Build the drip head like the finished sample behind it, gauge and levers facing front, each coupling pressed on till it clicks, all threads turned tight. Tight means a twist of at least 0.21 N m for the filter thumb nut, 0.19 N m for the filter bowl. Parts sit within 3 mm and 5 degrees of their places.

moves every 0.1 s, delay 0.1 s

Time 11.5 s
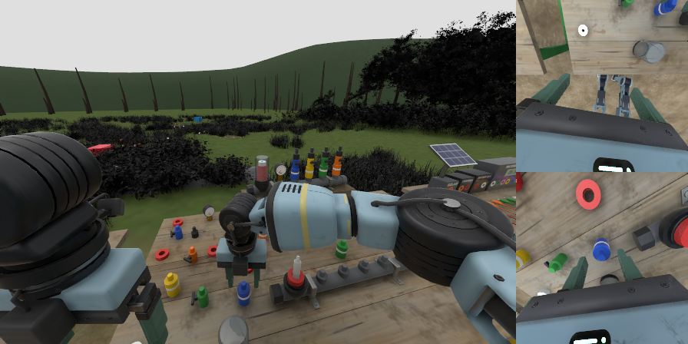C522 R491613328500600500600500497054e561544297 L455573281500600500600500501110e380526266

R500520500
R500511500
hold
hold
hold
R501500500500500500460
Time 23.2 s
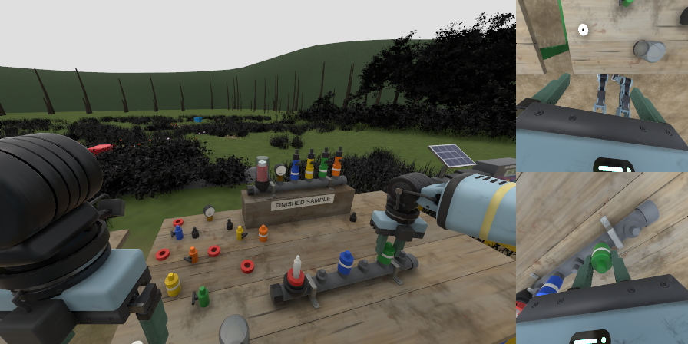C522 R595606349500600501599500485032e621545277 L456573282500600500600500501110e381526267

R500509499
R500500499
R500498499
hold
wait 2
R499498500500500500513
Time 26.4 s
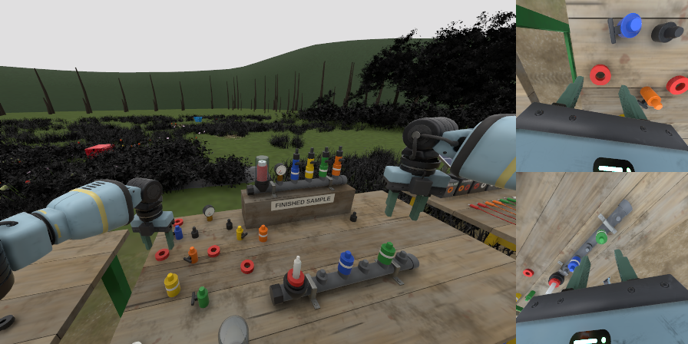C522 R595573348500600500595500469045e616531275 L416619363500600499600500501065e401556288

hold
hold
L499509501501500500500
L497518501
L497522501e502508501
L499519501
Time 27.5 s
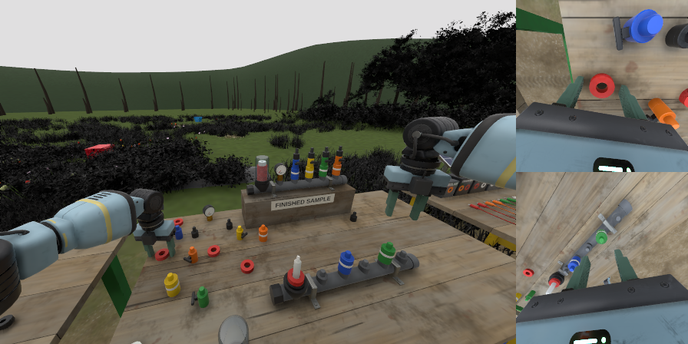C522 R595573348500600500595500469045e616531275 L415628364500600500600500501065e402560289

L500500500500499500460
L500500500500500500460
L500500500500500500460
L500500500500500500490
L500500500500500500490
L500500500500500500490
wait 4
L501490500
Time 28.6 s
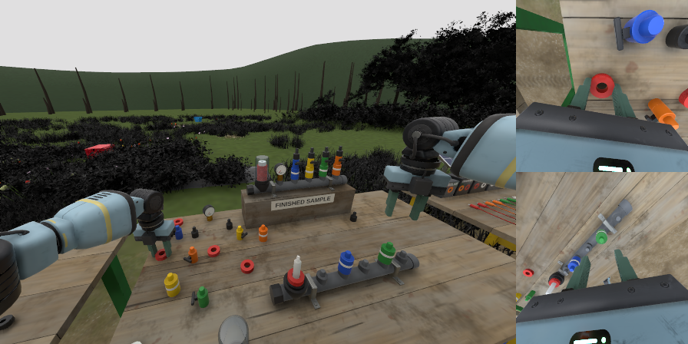C522 R595573348500600500595500469045e616531275 L415628364500600500600500502039e402560289

L504478499
L516466498
L530461496500501501500
L544465494e510479504
L553474492e516484507
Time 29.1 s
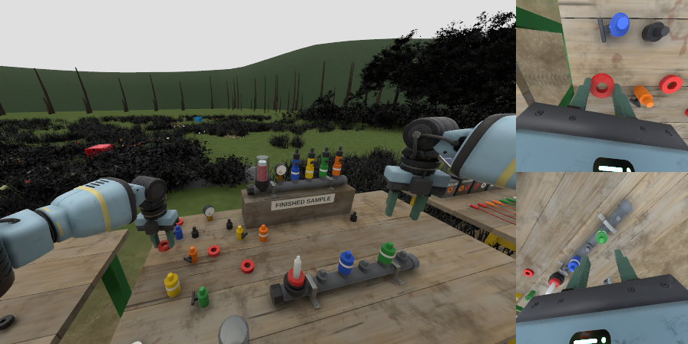C522 R595573348500600500595500469045e616531275 L422615363500600501600500501039e402553289

L557481491e520489508
L558484490e522489507
L557485489499501499500e525491508
L558485487e528491508
L558486485e529490507
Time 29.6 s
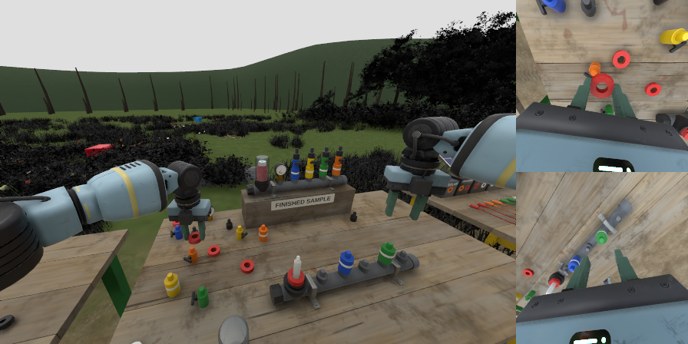C522 R595573348500600500595500469045e616531275 L452604359500600501600500500039e412546292

L557485484
L555486482500501500500
L555485481
Re500500500 L555485479e534489502
L555485477
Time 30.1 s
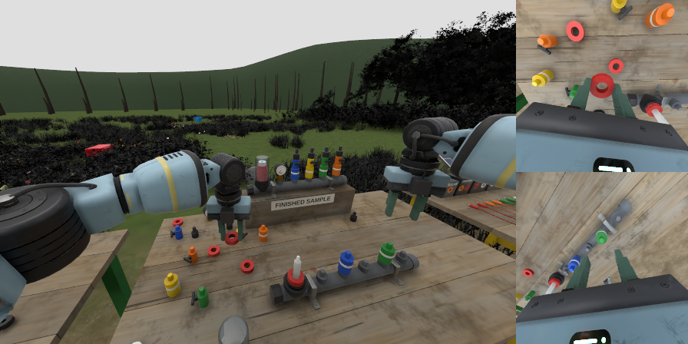C522 R595573348500600500595500469045e616531275 L483596350500600501600500499039e429542296

L554485475500501500500
L553485474
L551487475e539491495
L548491476e536494493
L537498481e527498494
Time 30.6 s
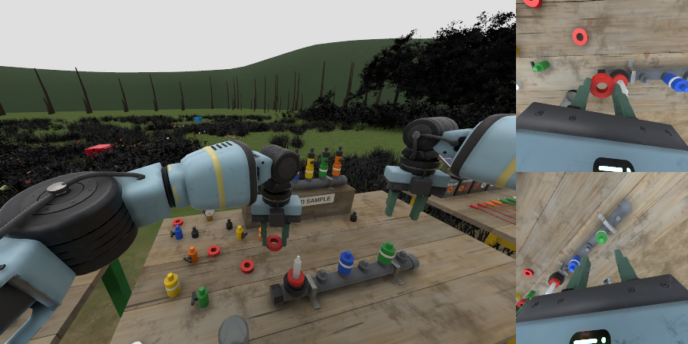C522 R595573348500600500595500469045e616531275 L513588337500600500600500498039e449537294

L523504487
L511503494
L503502499
hold
hold
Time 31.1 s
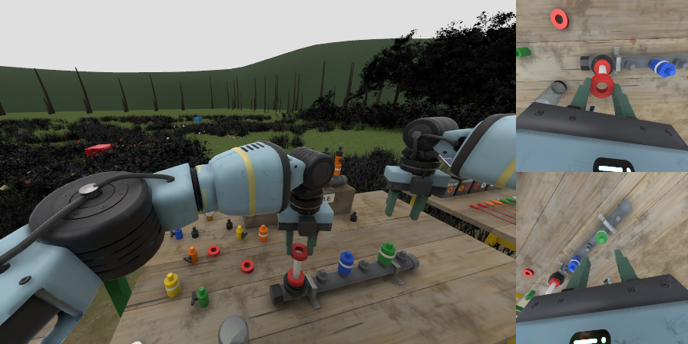C522 R595573348500600500595500469045e616531275 L524588331500600501600500499039e458537293

hold
L500504502
L501507503
L501511502
L501514501
L500516500
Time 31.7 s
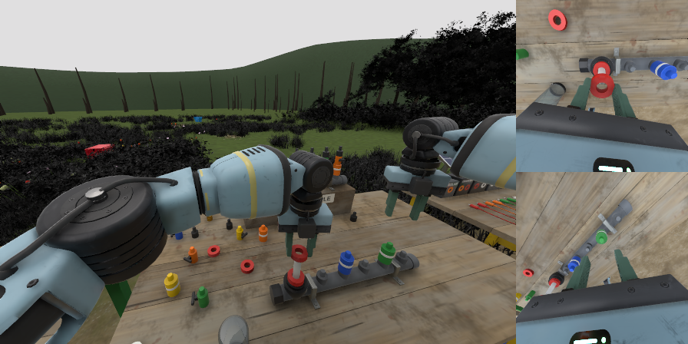C522 R595573348500600500595500469045e616531275 L525591332500600501600500498039e458538293

L500519500
L500525501
L500529500
L500526500e501509502
L500519500e500508501
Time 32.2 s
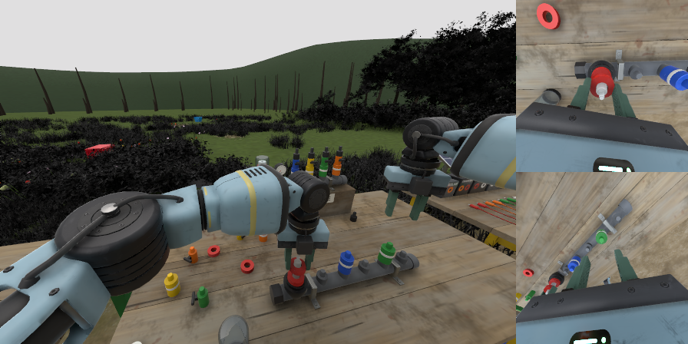C522 R595573348500600500595500469045e616531275 L525603332500600501600500498039e458545294

L500510500e500506501
Le499501500
hold
hold
L500502500499500501515
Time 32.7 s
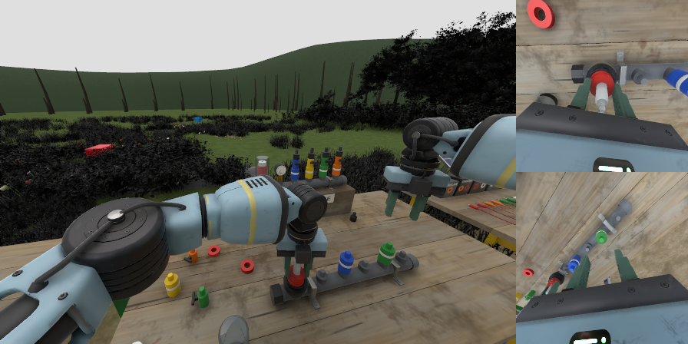C522 R595573348500600500595500469045e616531276 L525608332500600501600500498039e457547295

hold
hold
hold
L500497500
L500488500
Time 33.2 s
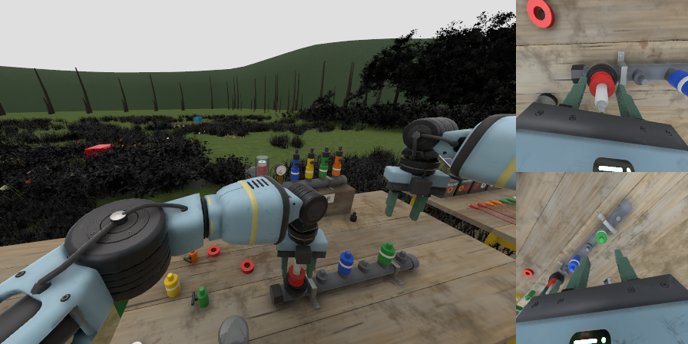C522 R595573348500600500595500469045e616531275 L525608332499600500600501498054e458547295

L500475500
L498457500
L494446500
L475454501e477473499
L454471502e454478502
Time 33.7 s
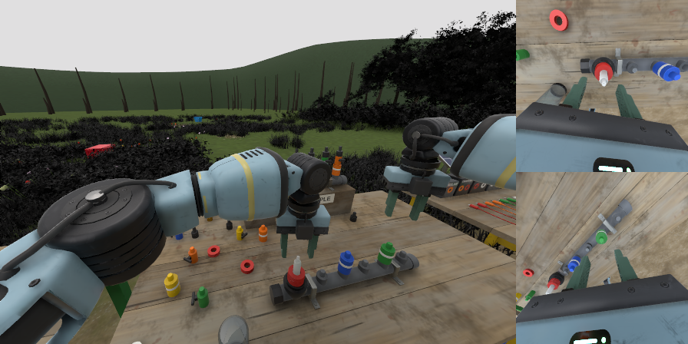C522 R595573348500600500595500469045e616531275 L523589332500600500600500498054e457539293

L440490503
L436505502500501500503
L436515502
L438518502499500500500e443507494
L438518502e447506490
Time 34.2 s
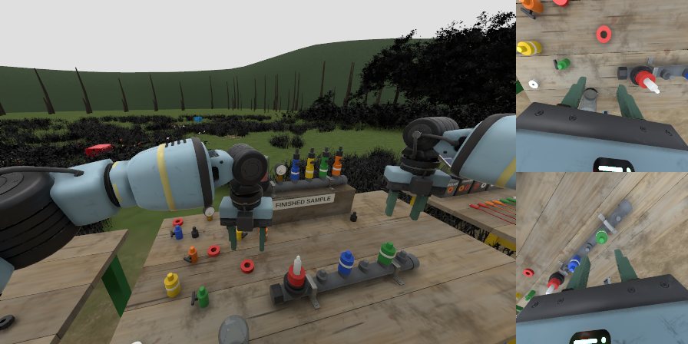C522 R595573348500600500595500469045e616531275 L490588333500600501600500497057e427535294

L438518502
L438519502
L438520503
L440521503500500500500e458512480
L444521502e464510480
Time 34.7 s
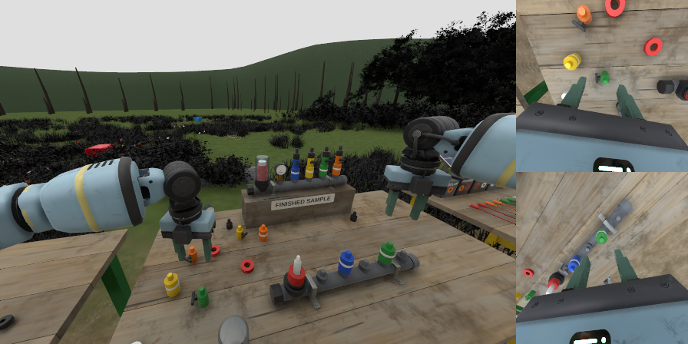C522 R595573348500600500595500469045e616531275 L456598334500600500600500498057e399541286

L458519502e474508484
L473518501
L488510501
hold
hold
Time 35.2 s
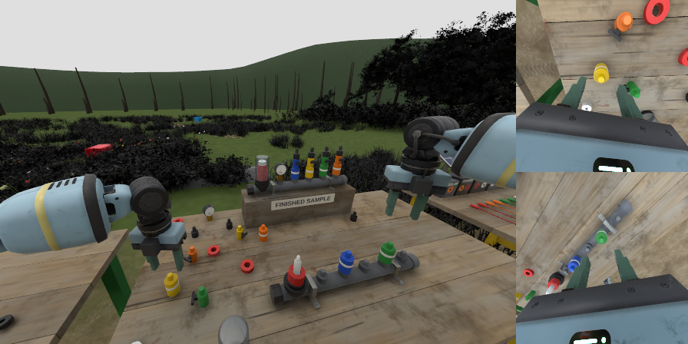C522 R595572348500600500595500469045e616531275 L440606334500600500600500497057e387545278

hold
hold
L499508500
L499517499
L499526499500499500500
L500530500
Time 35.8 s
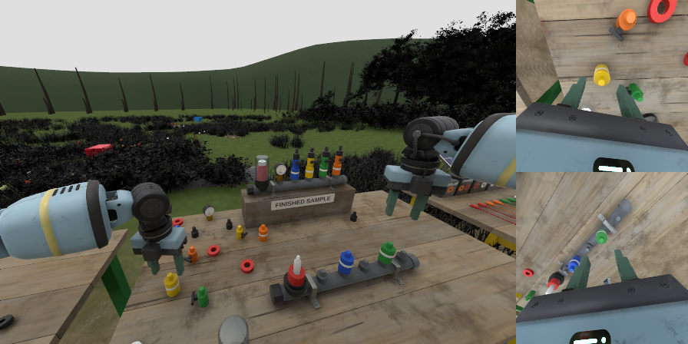C522 R595572348500600500595500469045e616531275 L439611334500600500600500498057e386547279

L500527500
L500520500
L500511500
hold
hold
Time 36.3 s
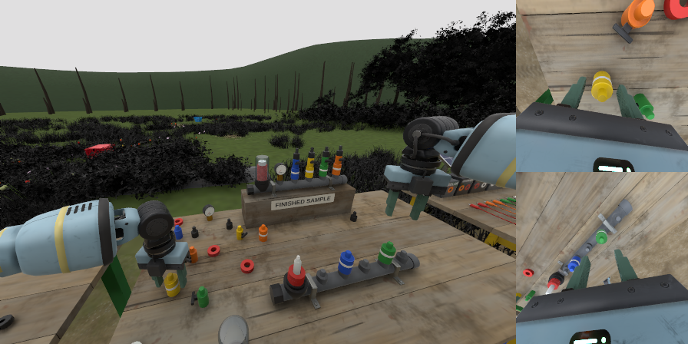C522 R595572348500600500595500469045e616531275 L439622334500600500600500498057e387553279

L500500500
L500500500500500500460
L500500500500500500460
L500500500500500500460
L500500500500500500466
hold
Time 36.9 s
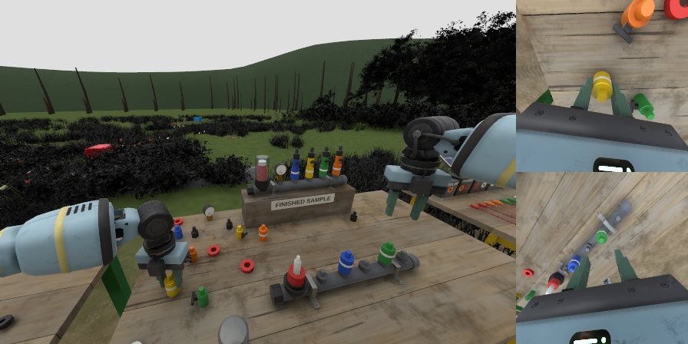C522 R595572348500600500595500469045e616531275 L439622334500600500600500498032e387553279

hold
L500488500e500491499
L500474500
L500458500
L500451499
L500454500
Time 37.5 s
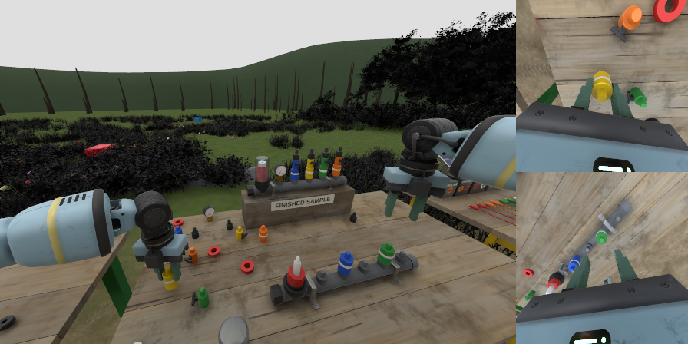C522 R595574348500600500595500469045e616531276 L439613334500600500600500498032e386549279

Re500500499 L500468500e501484498
L500483500
hold
hold
hold
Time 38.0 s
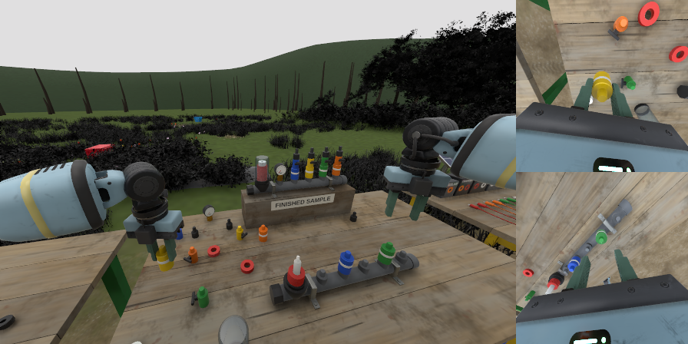C522 R595573348500600500595500469045e616531275 L439597334500600500600500498032e387542278

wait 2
B503499496
B510497484
B520493467
B530489452
B538485441
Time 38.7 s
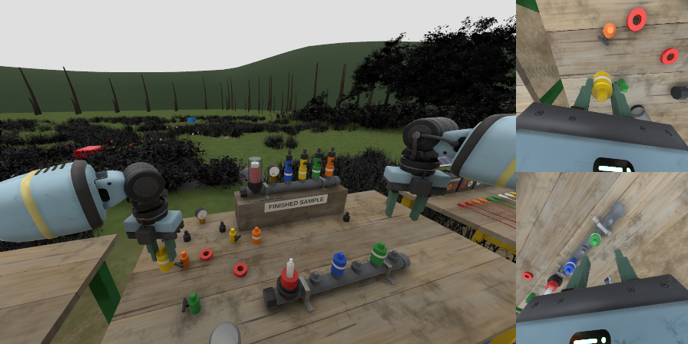C522 R595572348501600500595500469045e617531276 L439597334500600500600500498032e387542279

B541483435
B541483433
B539485437
B534488446
B525491459
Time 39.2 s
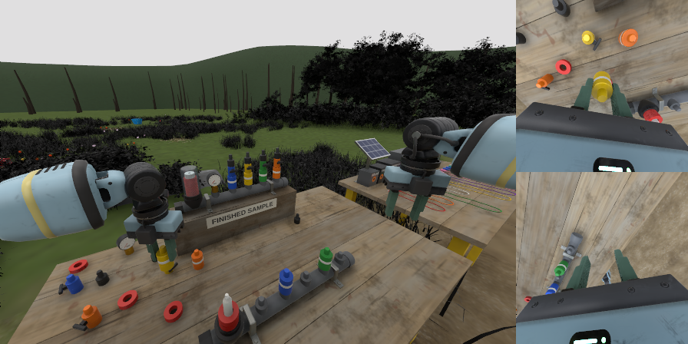C522 R595573348500600500595500469045e616531275 L439597334500600500600500498032e386542278

B515494474
hold
hold
hold
hold
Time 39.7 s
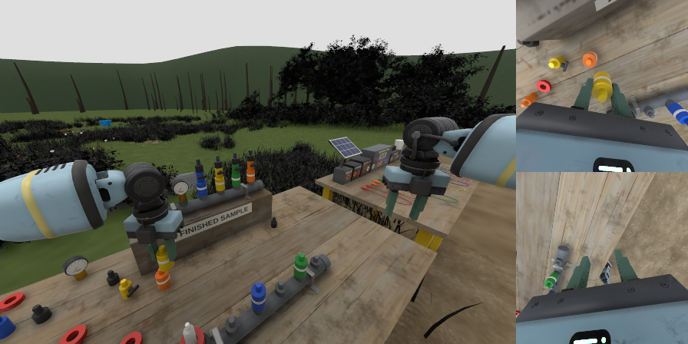C522 R595573348500600500595500469045e616531275 L439597334500600500600500499032e386542278

hold
hold
hold
hold
hold
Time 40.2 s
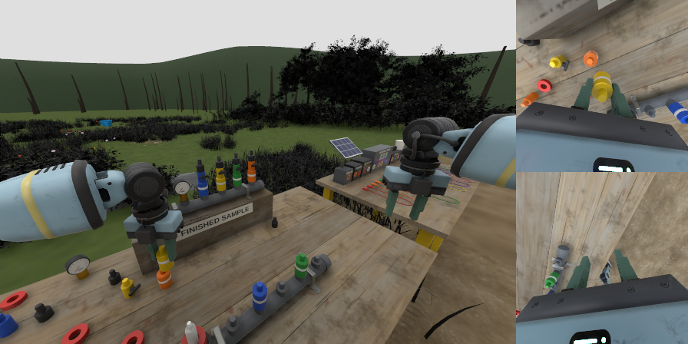C522 R595573348500600500595500469045e616531275 L439597334500600500600500498032e387542278

L511500502500499500500
L524500503500498500500
L541500505500497500500
L553499506500495500500e537496522
L560499505500495500500e544495523
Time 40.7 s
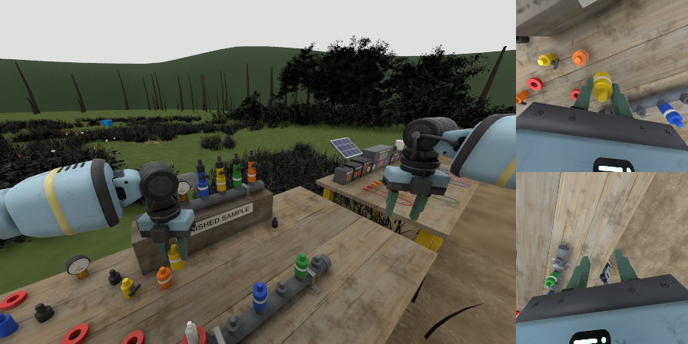C522 R595573348500600500595500469045e616531275 L449597335500600500600500501032e393542283

L563499503500495500500e548496521
L563500500500495500500e550497518
L562500496501494500500e549497514
L562499492501494499500
L560499487500495499500
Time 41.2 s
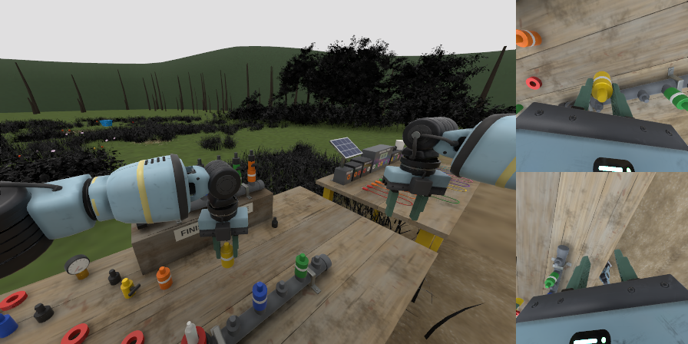C522 R595573348500600500595500469045e616531275 L483597336499600500599501512032e419540293

L557502483500495500500
L553504481500495500500e542500501
L540508485500496499500e531501500
L525510491
L511507496500499500500
